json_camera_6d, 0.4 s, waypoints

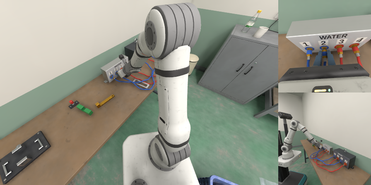R -153 -145 765, -58 5 82, 62 -62 48, 17. Base. Camera 561, 0 -62 -79
{"arm": {"position": [-0.153, -0.145, 0.765], "rotation": [-0.533, -0.781, -0.325, 0.619, -0.622, 0.479], "gripper": 0.017}, "base": [0.000, 0.000, 0.000]}

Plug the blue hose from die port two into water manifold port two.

{"arm": {"position": [-0.166, -0.152, 0.772], "rotation": [-0.530, -0.781, -0.331, 0.618, -0.623, 0.480], "gripper": 0.000}, "base": [-0.001, 0.000, 0.001]}
